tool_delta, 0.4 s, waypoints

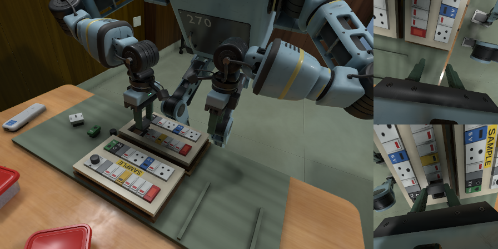R -97 414 522, 0 100 0, -47 0 -88, 42. L 120 375 480, 0 100 0, 47 0 88, 52. Base. Camera 519, 6 62 78, 100 -9 0

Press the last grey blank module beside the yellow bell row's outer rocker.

R501500517500500500489 L500500500
